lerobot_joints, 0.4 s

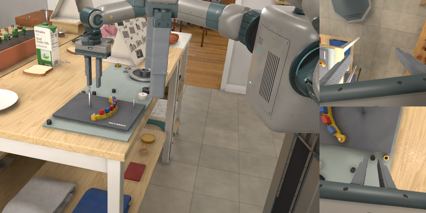R joints 93 55 -99 93 -88 84 -32, 633 -394 60, 0 0 -100, 94 -35 0, 28. L joints 133 48 -100 116 125 -98 67, 459 242 353, 0 0 -100, 0 100 0, 128. Torso joints 710. Base. Camera 514 784 565, -12 -88 -45, -99 9 7
{"right_j1.pos": 93.4, "right_j2.pos": 54.9, "right_j3.pos": -98.8, "right_j4.pos": 92.5, "right_j5.pos": -88.4, "right_j6.pos": 83.8, "right_j7.pos": -32.1, "right_grip.pos": 22, "left_j1.pos": 132.6, "left_j2.pos": 48.3, "left_j3.pos": -100.2, "left_j4.pos": 115.8, "left_j5.pos": 124.6, "left_j6.pos": -97.6, "left_j7.pos": 67.4, "left_grip.pos": 100, "t1.pos": 709.6, "forward.pos": 0.0, "left.pos": 0.0, "turn_left.pos": 0.0}

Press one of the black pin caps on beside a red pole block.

{"right_j1.pos": 91.4, "right_j2.pos": 54.6, "right_j3.pos": -99.3, "right_j4.pos": 92.1, "right_j5.pos": -89.5, "right_j6.pos": 81.7, "right_j7.pos": -25.4, "right_grip.pos": 22, "left_j1.pos": 132.6, "left_j2.pos": 48.3, "left_j3.pos": -100.3, "left_j4.pos": 115.8, "left_j5.pos": 124.6, "left_j6.pos": -97.6, "left_j7.pos": 67.4, "left_grip.pos": 100, "t1.pos": 709.9, "forward.pos": 0.0, "left.pos": 0.0, "turn_left.pos": 0.0}
